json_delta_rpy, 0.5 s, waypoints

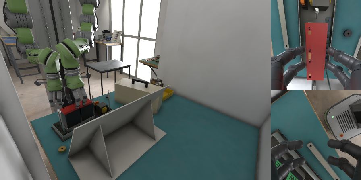R 338 -178 76, -1 -1 -100, -88 48 0, 43, tips 18 -30 131, 18 29 131, -18 30 131, -18 -29 131. L 483 -138 131, 0 0 -100, 100 7 0, 45, tips 18 31 146, 18 -30 146, -18 -30 146, -18 30 146. Base. Camera 1054 -349 494, -59 67 -45, 72 69 7

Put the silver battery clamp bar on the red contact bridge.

{"right": {"position": {"x": 19.9, "y": 100.2, "z": -34.8}, "rotation": {"roll": 0.5, "pitch": -0.2, "yaw": 30.5}, "grip": 0.33, "thumb": {"thumb_x": 0.0, "thumb_y": 0.1, "thumb_z": 0.0}, "index": {"index_x": 0.0, "index_y": 0.0, "index_z": -1.0}, "middle": {"middle_x": 0.0, "middle_y": -1.0, "middle_z": 0.0}, "ring": {"ring_x": 0.0, "ring_y": 0.1, "ring_z": 0.0}}, "left": {"position": {"x": 34.6, "y": 114.1, "z": 42.2}, "rotation": {"roll": 0.2, "pitch": -0.1, "yaw": -24.5}, "grip": 0.50, "thumb": {"thumb_x": 0.0, "thumb_y": 9.0, "thumb_z": 0.0}, "index": {"index_x": 0.0, "index_y": -10.0, "index_z": 0.0}, "middle": {"middle_x": 0.0, "middle_y": -10.0, "middle_z": 0.0}, "ring": {"ring_x": 0.0, "ring_y": 9.7, "ring_z": 0.0}}, "base": {"forward": -0.1, "left": -0.1, "turn_left": 0.0}}
